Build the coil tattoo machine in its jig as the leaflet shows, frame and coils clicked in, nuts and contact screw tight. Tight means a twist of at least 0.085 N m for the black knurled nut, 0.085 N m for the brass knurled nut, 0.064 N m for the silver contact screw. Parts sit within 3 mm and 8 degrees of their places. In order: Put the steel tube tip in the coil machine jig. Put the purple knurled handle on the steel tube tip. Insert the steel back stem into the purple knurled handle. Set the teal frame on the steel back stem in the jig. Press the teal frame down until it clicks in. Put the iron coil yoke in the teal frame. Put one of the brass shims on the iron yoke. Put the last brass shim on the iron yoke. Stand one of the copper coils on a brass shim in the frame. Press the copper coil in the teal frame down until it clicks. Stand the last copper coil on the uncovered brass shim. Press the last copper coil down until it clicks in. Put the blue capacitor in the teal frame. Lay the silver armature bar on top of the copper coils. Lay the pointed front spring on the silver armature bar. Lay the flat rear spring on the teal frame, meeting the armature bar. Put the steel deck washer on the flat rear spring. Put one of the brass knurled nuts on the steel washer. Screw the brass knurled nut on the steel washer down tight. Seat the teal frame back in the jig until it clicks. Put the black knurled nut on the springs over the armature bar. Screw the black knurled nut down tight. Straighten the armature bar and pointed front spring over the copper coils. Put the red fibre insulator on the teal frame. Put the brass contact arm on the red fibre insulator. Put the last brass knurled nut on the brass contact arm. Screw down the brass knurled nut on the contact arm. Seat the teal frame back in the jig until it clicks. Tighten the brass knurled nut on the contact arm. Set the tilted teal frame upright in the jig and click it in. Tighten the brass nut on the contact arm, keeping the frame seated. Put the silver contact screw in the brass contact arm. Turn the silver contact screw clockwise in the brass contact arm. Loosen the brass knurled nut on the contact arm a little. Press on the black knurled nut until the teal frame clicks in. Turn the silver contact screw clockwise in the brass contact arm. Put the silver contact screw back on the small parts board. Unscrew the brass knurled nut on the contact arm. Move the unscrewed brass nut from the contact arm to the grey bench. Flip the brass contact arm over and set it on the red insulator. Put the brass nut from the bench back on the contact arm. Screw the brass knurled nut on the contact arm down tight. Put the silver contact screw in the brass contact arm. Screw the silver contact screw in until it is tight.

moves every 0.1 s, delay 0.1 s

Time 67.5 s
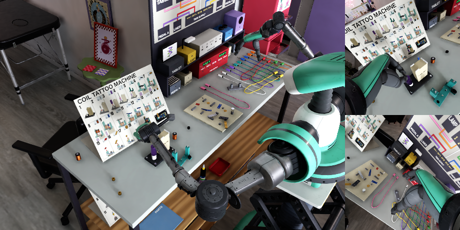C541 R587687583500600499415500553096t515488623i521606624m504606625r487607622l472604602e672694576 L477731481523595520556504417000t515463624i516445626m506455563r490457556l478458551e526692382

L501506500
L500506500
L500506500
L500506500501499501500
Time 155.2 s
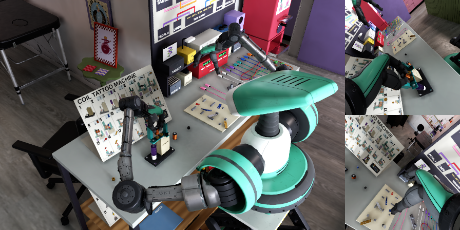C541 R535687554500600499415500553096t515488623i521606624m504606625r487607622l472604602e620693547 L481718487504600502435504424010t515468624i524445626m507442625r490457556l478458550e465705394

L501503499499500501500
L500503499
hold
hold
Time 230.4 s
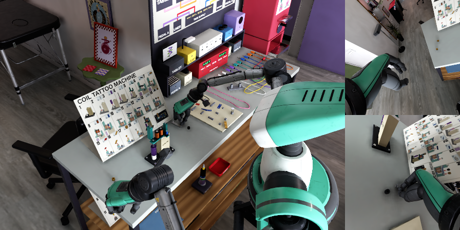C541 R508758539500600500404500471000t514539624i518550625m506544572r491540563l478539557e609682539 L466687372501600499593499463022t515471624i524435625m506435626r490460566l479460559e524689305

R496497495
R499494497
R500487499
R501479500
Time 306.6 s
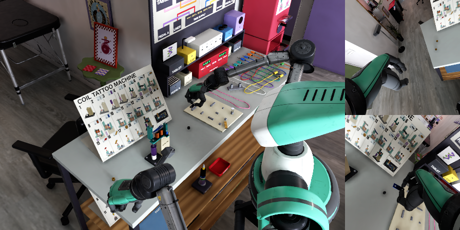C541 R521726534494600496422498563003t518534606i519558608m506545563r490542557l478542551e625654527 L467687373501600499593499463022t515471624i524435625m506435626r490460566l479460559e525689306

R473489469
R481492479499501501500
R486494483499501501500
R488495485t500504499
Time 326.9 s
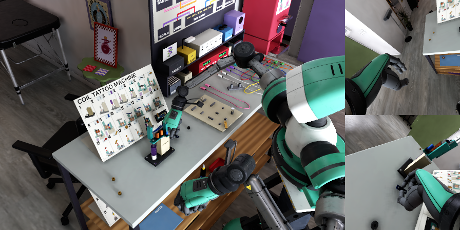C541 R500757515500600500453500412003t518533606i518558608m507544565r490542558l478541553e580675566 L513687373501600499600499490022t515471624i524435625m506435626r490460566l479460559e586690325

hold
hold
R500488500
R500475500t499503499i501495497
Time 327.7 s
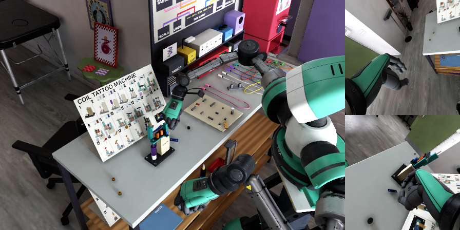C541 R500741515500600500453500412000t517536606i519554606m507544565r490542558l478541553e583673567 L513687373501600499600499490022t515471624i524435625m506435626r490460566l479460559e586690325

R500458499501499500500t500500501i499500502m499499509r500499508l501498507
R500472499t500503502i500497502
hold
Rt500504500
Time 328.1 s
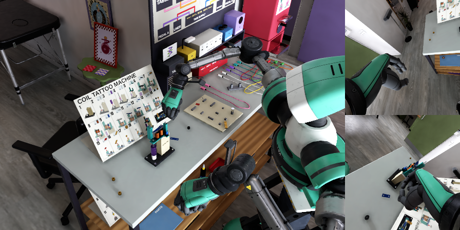C541 R500728515500600500453500411000t518538606i519553608m506543573r490540565l479539559e586670567 L513687373501600499600499490022t515471624i524435625m506435626r490460566l479460559e586690325

Ri500499499m500501501
R500503500500499500500t500500499
R500512500500497500500t500496500i500503499
R500523500500494500500t500492501i499510500
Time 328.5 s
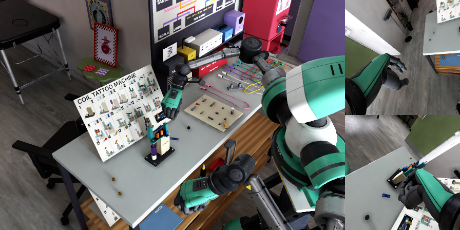C541 R499730515500600500455500411000t518539606i519553608m506543574r490541566l479539560e585670567 L513687373501600499600499490022t515471624i524435625m506435626r490460566l479460559e586690325

R499535501500491500500t500490501i498513500
R498541501499489500500t500492501
R499544501499489500500t500496500
R499542501500490500500t500498499
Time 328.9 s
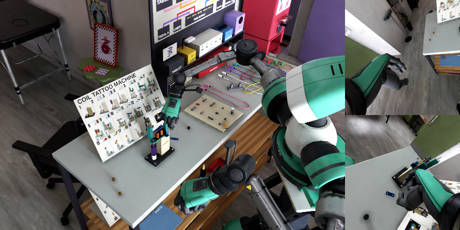C541 R499743515501600500466500406010t517529607i517565608m506544574r490541566l479539560e581672565 L513687373501600499600499490022t515471624i524435625m506435626r490460566l479460559e586690325

R500535500500493500500
R500524500500496500500
R500512500
hold
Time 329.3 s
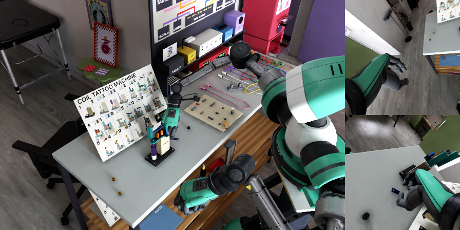C541 R499756515501600500475501403012t518528606i517566608m506544574r490541566l479539560e574675563 L512687373501600499600499490022t515471624i524435625m506435626r490460566l479460559e586690325

hold
R501507501
R502515502500501500500
R502518502
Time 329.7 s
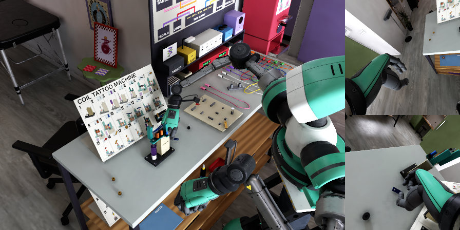C541 R500759516501600500474501403012t518528606i517566608m506544574r490541566l479539560e574676563 L513687373501600499600499490022t515471624i524435625m506435626r490460566l479460559e586690325

R500515501
R500509500
R500503500
R500499500500500501500
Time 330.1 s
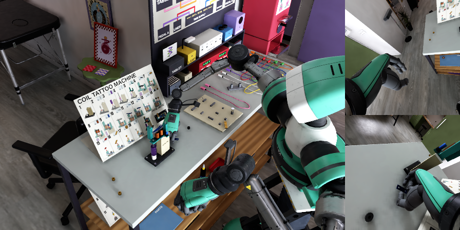C541 R500763516501600500474500404012t518528606i517566608m506544574r490541566l479539560e573677562 L512687373501600499600499490022t515471624i524435625m506435626r490460566l479460559e586690325

hold
hold
R500501500
R500502500
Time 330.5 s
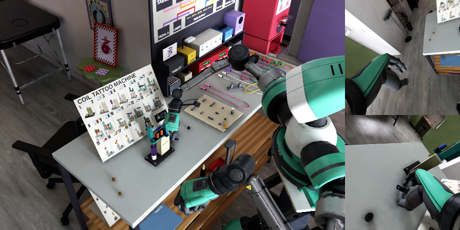C541 R500763516500600500474500404012t518528606i517566608m506544574r490541566l479539560e573677562 L513687373501600499600499490022t515471624i524435625m506435626r490460566l479460559e586690325

R500503500
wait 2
R501503501
hold
Rt500501500
Ri500501501
hold
Rt500500501
Ri500501502
hold
R501502500i499501502
R500501500500500498500
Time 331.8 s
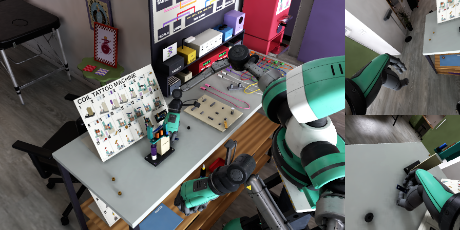C541 R500763516500600500473500404011t518529606i518565607m506544574r490541566l479539560e573678562 L513687373501600499600499490022t515471624i524435625m506435626r490460566l479460559e586690325

R500500501
R500500501499500497500
R500500500499500496500
R500501500499500496500
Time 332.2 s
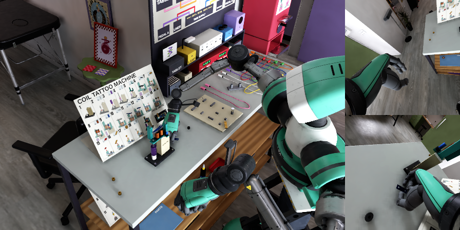C541 R500763516503600499473500404011t518528607i517566608m506544574r490541566l479539560e572678562 L513687373501600499600499490022t515471624i524435625m506435626r490460566l479460559e586690325

R500501500499500496500
R500501500499500496500
R500501500499500496500
R500502500499500497500i500501500
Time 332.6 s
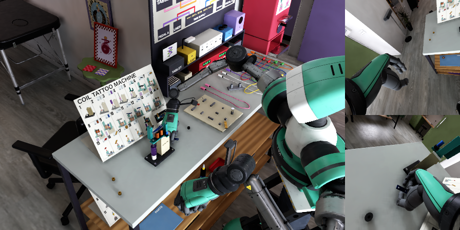C541 R500763516508600498473500404011t518528607i517566608m506544574r490541566l479539560e570678561 L513687373501600499600499490022t515471624i524435625m506435626r490460566l479460559e586690325

R500503500499500497500
hold
R500502500
hold
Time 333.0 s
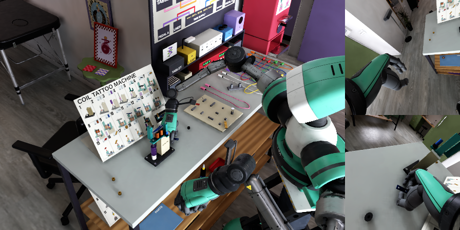C541 R500763516512599497473500404011t518529606i517566608m506544574r490541566l479539560e569678559 L513687373501600499600499490022t515471624i524435625m506435626r490460566l479460559e586690325

hold
Rt500499500i499500500
hold
hold
R500501500
hold
hold
R500502500
hold
hold
Rt499500501
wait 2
Rt500505501i501495500
hold
R500501500i501495500
Ri500495500
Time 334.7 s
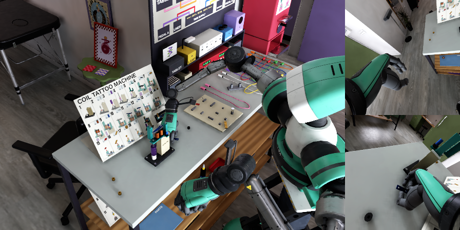C541 R500764516512599497473500404007t517531606i518563608m506544574r490541566l479539560e569678559 L513687373501600499600499490022t515471624i524435625m506435626r490460566l479460559e586690325

R500502500i500495500
Rt500502500i500495500
Rt500503500i501495500
Rt500500499i500498499
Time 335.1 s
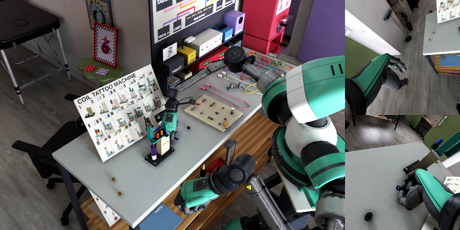C541 R500763516512599497473500404003t518533607i518558608m506544574r490541566l479539560e569678559 L513687373501600499600499490022t515471624i524435625m506435626r490460566l479460559e586690325

R500502500t500502498i500497498m500500497r500500497l500501498
Rl500500497
Rt500504498i501496498m500500497
Rt500504499m500500497r500500497l501500497
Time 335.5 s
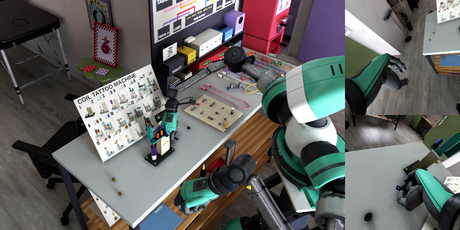C541 R500764516512599496473500404003t518533606i518558608m506544572r490541563l479539557e569678559 L513687373501600499600499490022t515471624i524435625m506435626r490460566l479460559e586690325

R500501500
Rm500500497r500500497l501501498
hold
Rm500500497r499501498l500501499
hold
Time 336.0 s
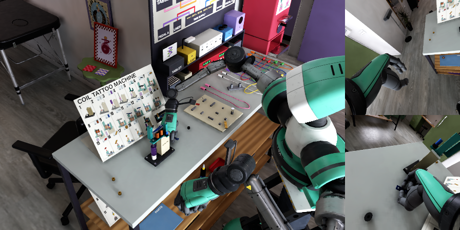C541 R500763516512599497473500404003t518533606i519558608m506544567r490541560l479540554e569678559 L513687373501600499600499490022t515471624i524435625m506435626r490460566l479460559e586690325

hold
R500499500r500501499l500501499
R500496500
R500493500
R500492500
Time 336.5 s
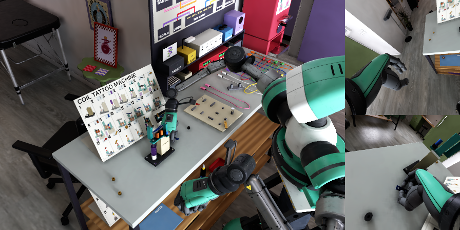C541 R500763516512599497473500404003t518533607i519558608m506544566r490542559l479541553e569678560 L512687373501600499600499490022t515471624i524435625m506435626r490460566l479460559e586690325

R501494500
hold
hold
hold
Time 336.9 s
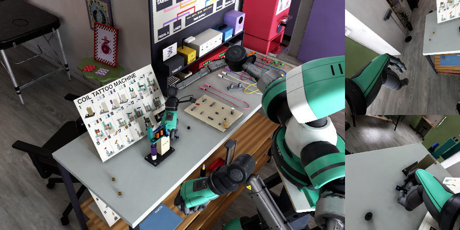C541 R500761516512599497473500404003t518533607i519558608m506544566r490542558l479541553e570677560 L513687373501600499600499490022t515471624i524435625m506435626r490460566l479460559e586690325

R500487500
R500473499
R499458499500499500500
R500451499
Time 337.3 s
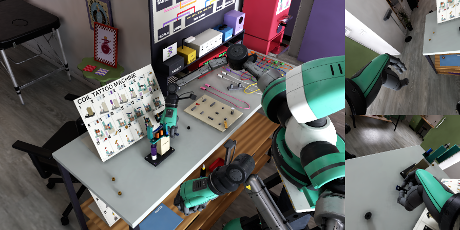C541 R500754516512599496473500404003t518533607i519558608m506544566r490542558l479541553e571676561 L512687373501600499600499490022t515471624i524435625m506435626r490460566l479460559e586690325

R500445499
R500443498
R499442497500499500500
R498446496500500500500
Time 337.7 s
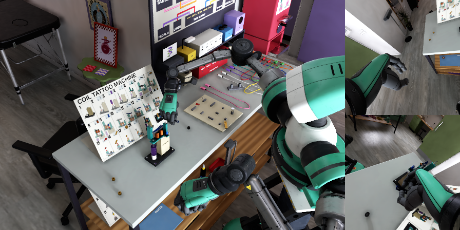C541 R499732515512599496474500403003t518533607i519558608m506544566r490542558l479541553e575670562 L513687373501600499600499490022t515471624i524435625m506435626r490460566l479460559e586690325

R497462495500507499500
R497479495499515499500
R498491496499519499500
R498494497499520499500
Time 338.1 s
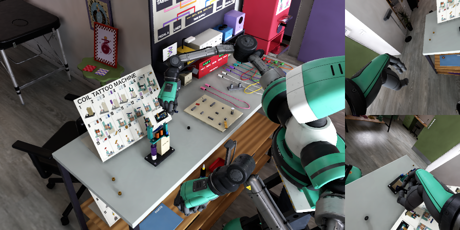C541 R498718513512599494462499408003t518533607i519558608m506544566r490542558l479541553e578666562 L512688373501600499600499490022t515471624i524435625m506435626r490460566l479460559e586690325

R498496496499520499500
R497496495499520500500
R497496494499520500500
R497496494499520500500
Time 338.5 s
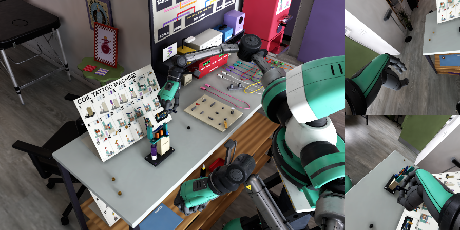C541 R497717511510599490438498422003t518533607i519558608m506544566r490542558l479541553e583666564 L513687373501600499600499490022t515471624i524435625m506435626r490460566l479460559e586690325

R497497494499520500500
R496497494499519499500
R496498493499519499500e505489498
R496498492499520500500
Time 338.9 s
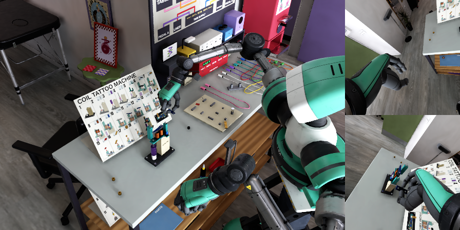C541 R495715509508599486419498441003t518533607i519558608m506544566r490542558l479541553e586665565 L513687373501600499600499490022t515471624i524435625m506435626r490460566l479460559e586690325

R496499492499520500500
R496499493499520500500
R497500494499520499500
R497499494499520500500
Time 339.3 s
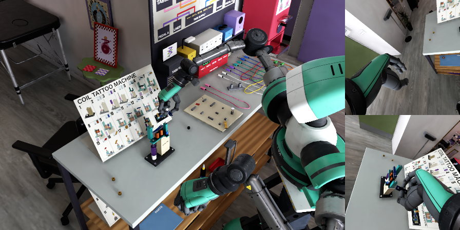C541 R493715505504598483406498466003t518533607i519558608m506544566r490542558l479541553e587659564 L513687373501600499600499490022t515471624i524435625m506435626r490460566l479460559e586690325

R496499493499520500500
R496499493499521500500
R497500493499521499500
R497499493499520499500
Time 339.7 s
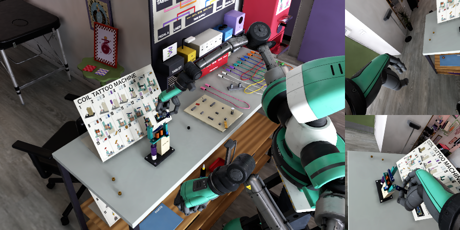C541 R492715503499598481400498493003t518533607i519558608m506544566r490542558l479541553e587649558 L513687373501600499600499490022t515471624i524435625m506435626r490460566l479460559e586690325

R497499493499520500500
R497500493499520500500e493484481
R497500493499520500500e490493487
R496499493498520499500e488498491
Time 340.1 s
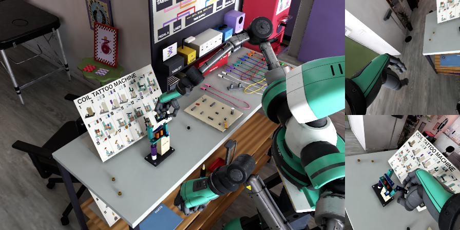C541 R490715500495598480402499521003t518533607i519558608m506544566r490542558l479541553e585639549 L513688373501600499600499490022t515471624i524435625m506435626r490460566l479460559e586690325

R496499493498520500500e487497490
R497499493499520500500t501504498i500496499e485499490
R497500493499520500500e484500489
R497499493499520499500e484502489
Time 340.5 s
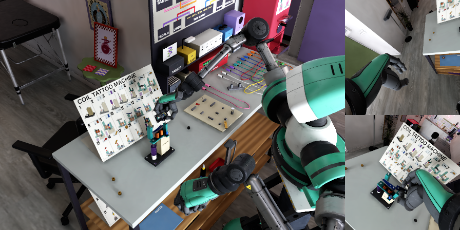C541 R489715497490598481412500547003t518533607i518557608m506544566r490542558l479541553e580638545 L513687373501600499600499490022t515471624i524435625m506435626r490460566l479460559e586689325

R498500494499519499500e484504491
R499501496499516499500e486506494
R498505497499511500500e487506496
R499510497500506500500e489507497
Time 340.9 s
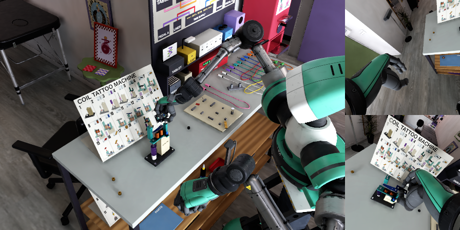C541 R487715495486597482426501567002t518533607i518557609m506544566r490542558l479541553e574639542 L512687373501600499600499490022t515471624i524435625m506435626r490460566l479460559e586690325

R499508497
hold
hold
hold
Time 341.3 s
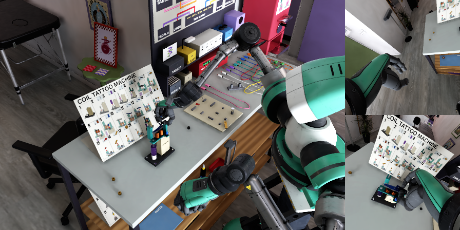C541 R487718494485597483428501569002t518533607i518557609m506544566r490542558l479541553e571641541 L512687373501600499600499490022t515471624i524435625m506435626r490460566l479460559e586690325

hold
R500501502500500499500e499504504
R500502504501499499500e498506506
R500503504501499499500e498508507
Re498507505
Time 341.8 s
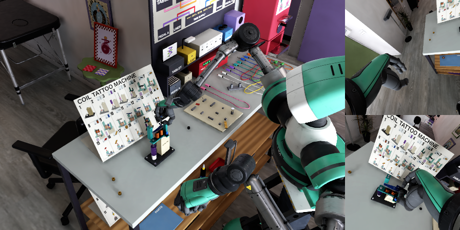C541 R487718495486598483428501569002t518533607i518557609m506544566r490542558l479541553e571642542 L513687373501600499600499490022t515471624i524435625m506435626r490460566l479460559e586690325

R501502501
R500500500
hold
hold
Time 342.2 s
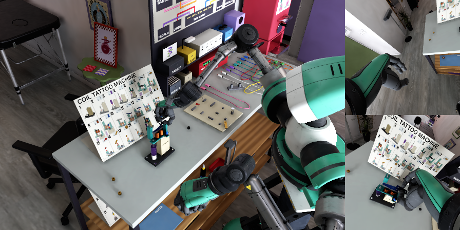C541 R487719495487598484427501569002t518533607i518557609m506544566r490542558l479541553e570644543 L513687373501600499600499490022t515471624i524435625m506435626r490460566l479460559e586690325

hold
Re499503502
hold
R500500500500499500500e498507505
Re498508506
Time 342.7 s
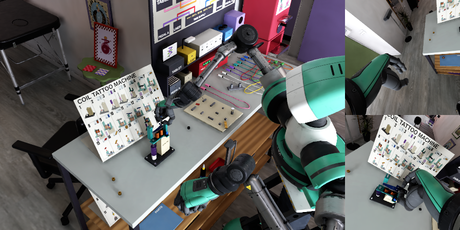C541 R487719496487598484427501569002t518533607i518557609m506544566r490542558l479541553e570645544 L512687373501600499600499490022t515471624i524435625m506435626r490460566l479460559e586690325

hold
hold
R501500500500499500500
hold
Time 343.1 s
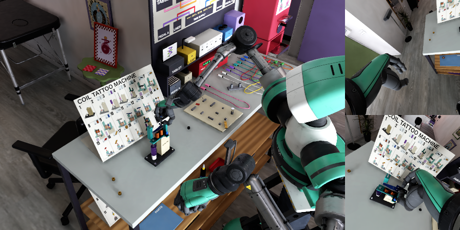C541 R487719495487598484427501568002t518533607i518557609m506544566r490542558l479541553e569647545 L512687373501600499600499490022t515471624i524435625m506435626r490460566l479460559e586690325

R500500500
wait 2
R500500500500499500500
Rt499504498i501495497
hold
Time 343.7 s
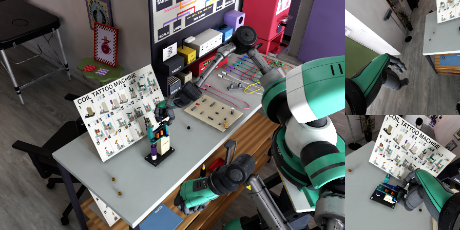C541 R487719495487598484426501567002t518533607i518557609m506544566r490542558l479541553e570647546 L512687373501600499600499490022t515471624i524435625m506435626r490460566l479460559e586690325

hold
hold
R500500499
hold
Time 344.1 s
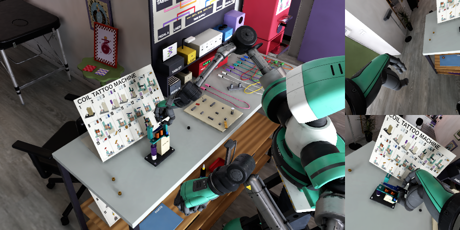C541 R487719495487598484425501567002t517533607i518557609m506544566r490542558l479541553e570647546 L513687373501600499600499490022t515471624i524435625m506435626r490460566l479460559e586690325

hold
R500501500
hold
hold
hold
